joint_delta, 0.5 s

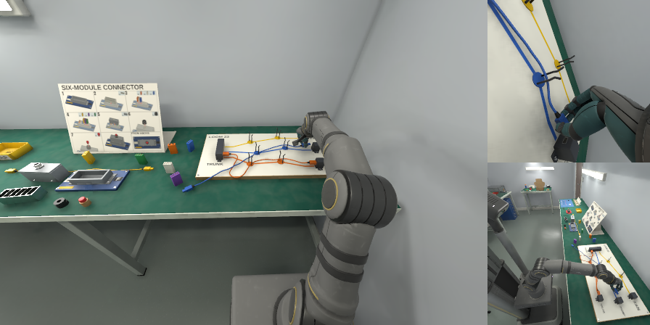R joints 21 23 12 77 -13 35 -20, 618 -134 54, 11 -37 -92, 99 15 6, 11, tips 13 24 104, 17 48 106, 4 47 106. Torso joints 275. Base. Camera 24 156 475, 75 -2 -66, -3 -100 0

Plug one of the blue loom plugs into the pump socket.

R542540522451547544436489t501515496i500491497m500494497 B500500500
